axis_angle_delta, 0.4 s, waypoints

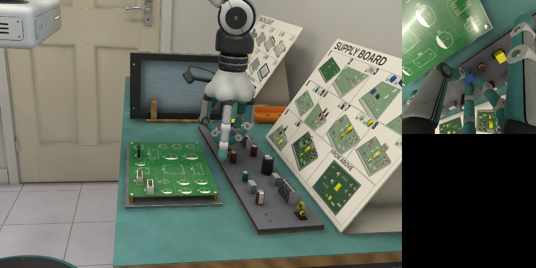R 564 -156 65, 0 0 -100, 100 4 0, 12, tips 0 -15 146, 100 -33 140, 7 11 146, -7 11 145, -99 -32 140. Base. Camera 366 -926 376, 17 92 -36, 99 -16 7

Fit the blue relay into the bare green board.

position: -10.1 2.6 0.0; rotation: 0.19 0.38 -0.90 1.2; gripper: 0.1; thumb: 0.0 1.9 -1.3; index: 0.1 0.0 -0.1; middle: -0.9 -1.6 -1.1; ring: 0.9 -1.4 -1.0; little: 0.3 0.1 0.2
